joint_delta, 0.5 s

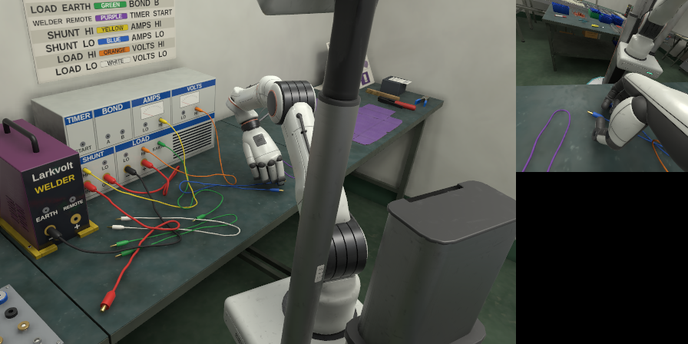R joints 9 47 68 -61 129 142, 578 -185 13, -5 -31 -95, -99 17 0, 9, tips 24 45 154, 25 89 156, 9 62 105, -14 58 94, -30 55 84. Torso joints 410. Base. Camera -440 486 717, 75 -44 -49, -47 -88 8

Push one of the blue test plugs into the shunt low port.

R505512505517471521500t499500500i500500500m500500500r500500500l500500500 B500500500
